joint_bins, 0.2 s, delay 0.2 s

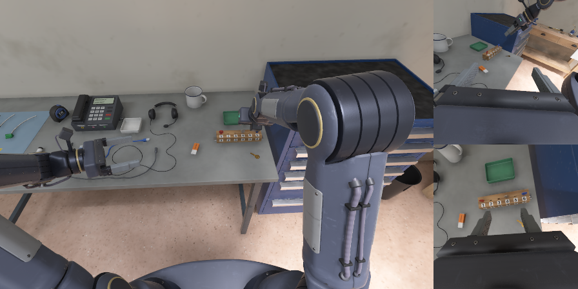R joints -40 39 -42 98 10 19 2, 601 -154 175, 57 3 -82, -6 -100 -7, 60. L joints 32 26 -3 107 63 77 48, 455 232 218, 37 -91 -20, -90 -40 14, 110. Torso joints 499. Camera 50 -3 709, 65 -3 -76, -5 -100 0

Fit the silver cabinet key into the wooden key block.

done
